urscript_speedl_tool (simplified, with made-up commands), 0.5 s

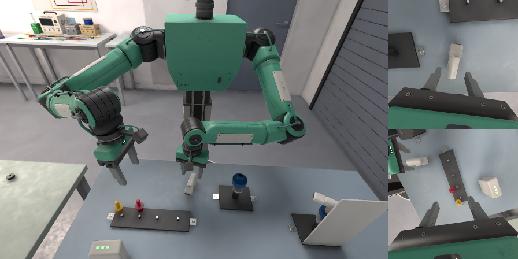R -176 432 356, 14 99 -3, -21 -1 -98, 66. L 5 592 478, 1 100 0, -96 1 28, 55. Camera 676, 1 62 79, 100 -2 0

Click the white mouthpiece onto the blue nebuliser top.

right: speedl(in_tool([0.000, 0.000, 0.000, 0.00, 0.00, 0.00]), a=5)
right: rq_move(102)
left: speedl(in_tool([0.004, -0.002, 0.082, 0.00, 0.00, 0.00]), a=5)
left: rq_move(128)
